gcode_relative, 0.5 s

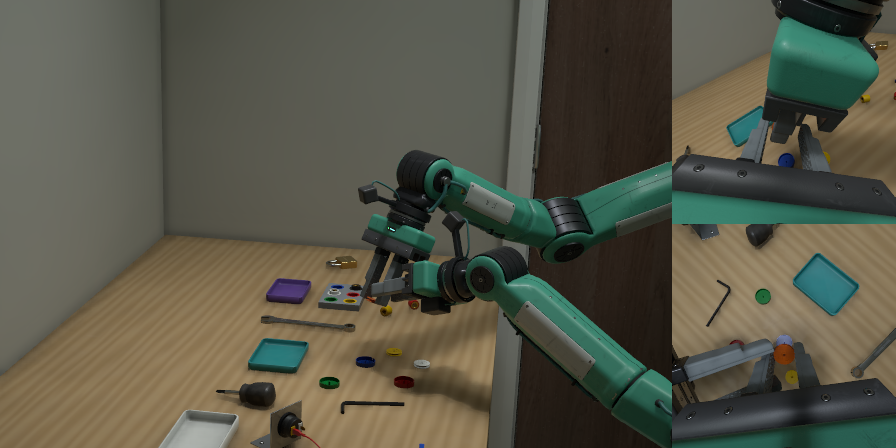R 784 19 115, 36 26 -90, 66 -75 4, 25. L 763 30 124, 72 -59 -37, -69 -61 -39, 37. Camera 852 1678 700, 0 -96 -27, -100 -1 3

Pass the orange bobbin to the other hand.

T1 G91 G1 X0.0 Y0.0 Z0.0 A0.0 B0.0 C0.0 S15.0
T2 G91 G1 X12.6 Y-9.6 Z-6.1
